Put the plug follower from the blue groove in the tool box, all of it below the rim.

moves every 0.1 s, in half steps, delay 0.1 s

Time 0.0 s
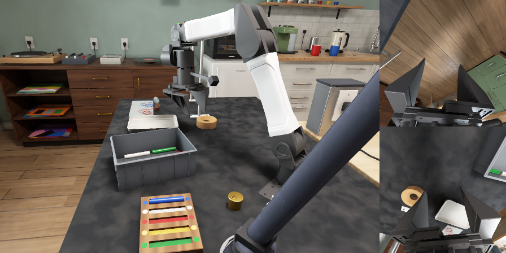C524 R505574438499600500430499428075 L402568331501600501430501428075

hold
R497494486501496504500
R493484462503488509493
R489472429506476517500
R484462401508466523492
R480460382511462528500
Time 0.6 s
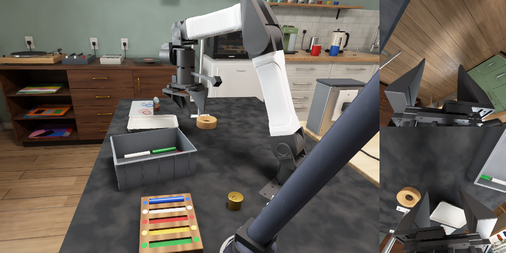C524 R503570427492600501439496421060 L402568331501600501430501428075

R477466374510460530492
R480476371510460530500
R484486373508460528493
R484496373508460528500
R482502371510460530492
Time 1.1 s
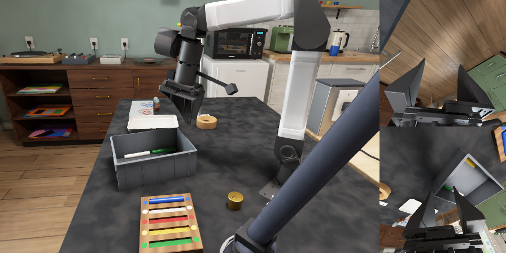C524 R498565397469595502469492405045 L402568331501600501430501428075

R482508371510460530500
R482514371510460530493
R482526377508462528500
R480540382508462528500
R478554401508466526500
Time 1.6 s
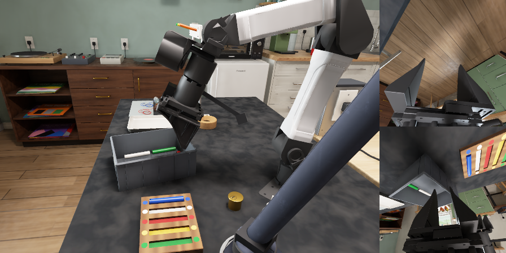C524 R493569368448586495502496400030 L402568331501600501430501428075

R476564422507470521500
R481564446504480516500
R485560467
R493546487
R499528496
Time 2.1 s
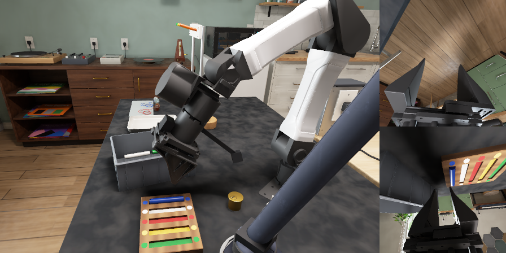C524 R489581356440579490516499401030 L402568331501600501430501428075

hold
hold
R501510499
R494510486499500501500
R486512472496500507500
R483518463493500510500
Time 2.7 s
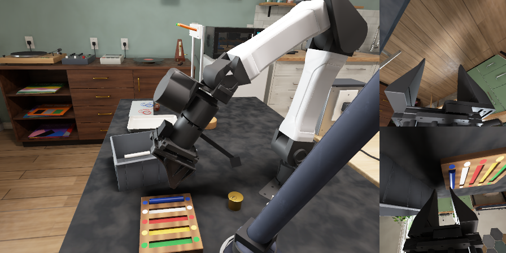C524 R488582354439579489516499401030 L402568331501600501430501428075

R486530466493502510500
R494538477496502507500
R500542489
R503536494
R501528499
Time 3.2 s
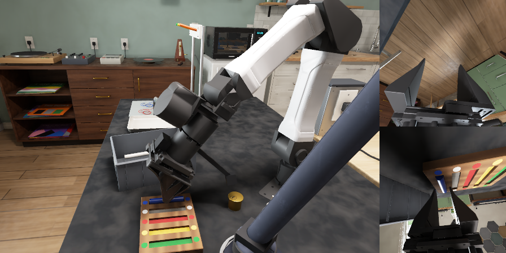C524 R485588348434574486517496401030 L402568331501600501430501428075

R507522501
R513520504
R514520506501502493480
hold
hold
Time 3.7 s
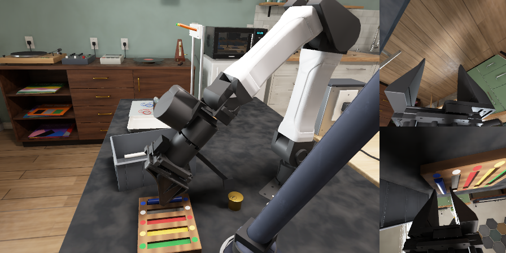C524 R484587348432572485516495402015 L402568331501600501430501428075

R514520506503500492497
hold
R514518506503500492497
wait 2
R510488504
R504454507
R497414517503494494500
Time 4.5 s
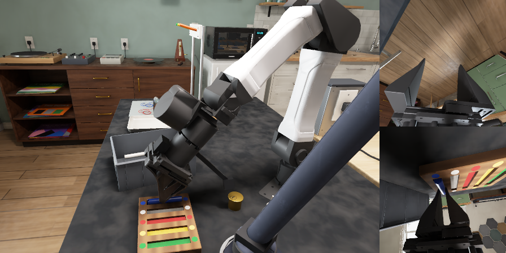C524 R484587348434574486516495401012 L402568331501600501430501428075

R488386534501488501500
R480382559500486506500
R477396582500484506500
R478424600500484503500
R481450612500484503500
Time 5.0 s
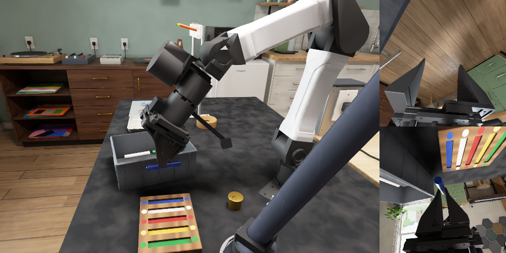C524 R481566361436574481525497403012 L402568331501600501430501428075

R478482614501484501500
R477510610501486501500
R481532586501488499500
R488536559500492500500
R490522532
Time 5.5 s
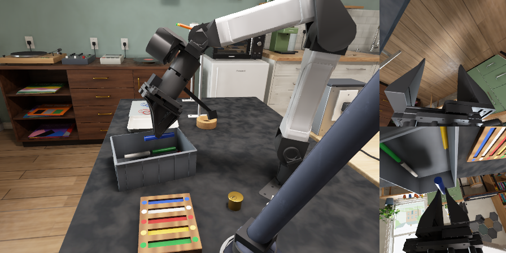C524 R477567384438574474536497407012 L402568331501600501430501428075

R493508516500498503500
R497506506
hold
R500510503
R503530511501498499500
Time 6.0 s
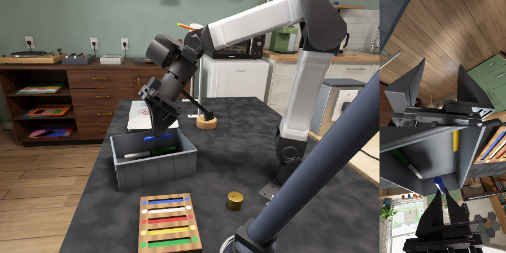C524 R476568387437574474537498407012 L402568331501600501430501428075

R506558520504498496500
R506588523506500494500
R503600523507500496500
R503594517
R503580511
